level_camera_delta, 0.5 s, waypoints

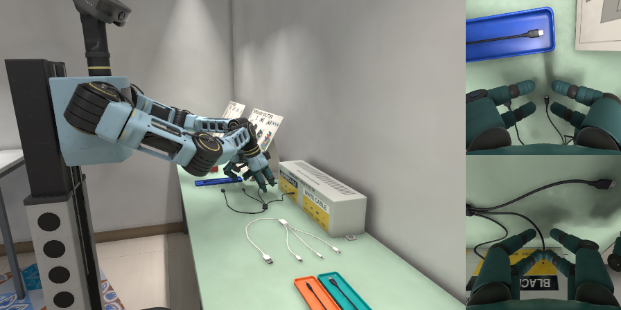R 116 393 1071, 38 92 9, -22 0 98, 19, tips 19 -18 131, 19 18 131, -19 8 129, -19 -8 128. L 18 404 1160, 0 100 0, 100 0 9, 19, tips 19 18 109, 19 -18 109, -19 -18 110, -19 18 109. Base. Camera 430, -1 25 97, 100 3 0

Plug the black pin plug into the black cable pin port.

R506500501500501500501t500500500i500500500m500487493r500513493 L500500500500500500499t500500500i500500500m500500500r500499500 B500500500
